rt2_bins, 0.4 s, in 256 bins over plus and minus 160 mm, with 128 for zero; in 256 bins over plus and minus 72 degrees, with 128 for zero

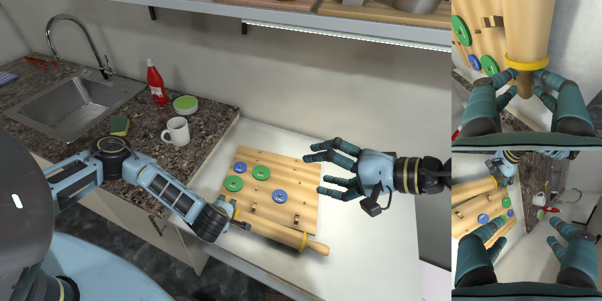R 429 -271 325, 25 80 -55, 13 53 84, 70, tips 19 -43 131, 19 43 131, -19 43 131, -19 -43 131. L 403 -56 34, 54 7 -84, -84 3 -54, 19, tips 19 16 130, 19 -19 132, -19 -22 131, -19 19 131. Base. Camera 92 -195 705, 63 26 -74, 35 -94 -3

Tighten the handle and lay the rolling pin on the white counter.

0 128 128 128 128 128 128 95 128 128 128 128 128 128 128 128 128 128 128 128 123 128 136 129 128 128 144 128 140 128 128 115 128 128 117 127 128 139 128 128 128 128
